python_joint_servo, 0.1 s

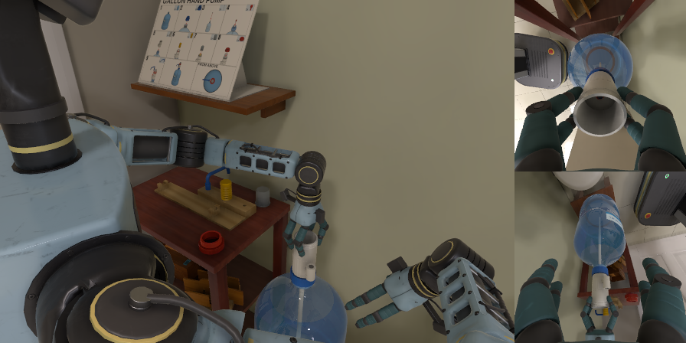R joints 71 40 -86 73 110 -62 -159, 545 -129 894, -2 54 -84, -100 -3 0, 112, tips 19 -66 131, 19 66 131, -19 66 131, -19 -66 131. L joints 70 22 -80 72 71 -86 -122, 540 101 886, 0 1 -100, 99 14 0, 44, tips 19 30 131, 19 -31 131, -19 -32 131, -19 32 131. Torso joints 737. Base. Camera 79 -408 1453, 47 75 -46, 85 -53 -1
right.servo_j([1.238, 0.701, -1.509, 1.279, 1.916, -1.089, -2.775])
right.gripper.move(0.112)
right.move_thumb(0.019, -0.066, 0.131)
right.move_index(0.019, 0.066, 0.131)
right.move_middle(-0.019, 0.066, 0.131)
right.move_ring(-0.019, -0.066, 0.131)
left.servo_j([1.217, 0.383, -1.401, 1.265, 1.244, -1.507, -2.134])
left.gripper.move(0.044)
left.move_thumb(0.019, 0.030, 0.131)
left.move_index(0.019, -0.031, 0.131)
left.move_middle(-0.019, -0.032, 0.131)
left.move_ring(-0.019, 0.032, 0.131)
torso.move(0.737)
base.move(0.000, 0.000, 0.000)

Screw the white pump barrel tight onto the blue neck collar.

right.servo_j([1.238, 0.702, -1.509, 1.281, 1.916, -1.089, -2.775])
left.servo_j([1.226, 0.380, -1.413, 1.264, 1.253, -1.502, -2.338])
left.gripper.move(0.029)
left.move_thumb(0.019, 0.010, 0.125)
left.move_index(0.019, 0.002, 0.119)
left.move_middle(-0.019, 0.002, 0.119)
left.move_ring(-0.019, -0.002, 0.120)
